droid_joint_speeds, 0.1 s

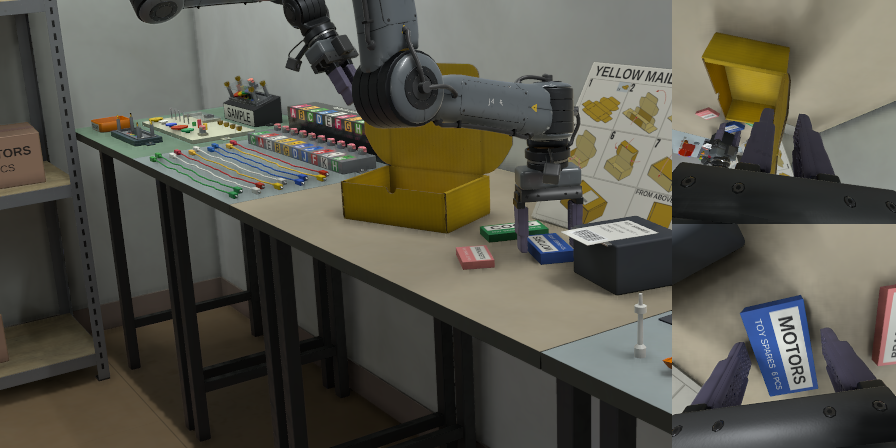R joints -7 6 11 88 -43 -79 -13, 363 -305 843, -1 0 -100, -72 69 0, 73. L joints 33 40 -32 81 -81 -10 19, 497 217 1030, 5 -55 -83, 100 8 0, 23. Torso joints 631. Base. Camera -969 -1135 1327, 69 67 -27, 68 -73 -7

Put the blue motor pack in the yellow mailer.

[-0.01, 0.05, -0.06, -0.03, 0.06, 0.09, 0.00, 0.25, 0.00, 0.00, 0.00, 0.00, 0.00, 0.00, 0.00, 0.76, 0.000, 0.000, 0.000, 0.00]
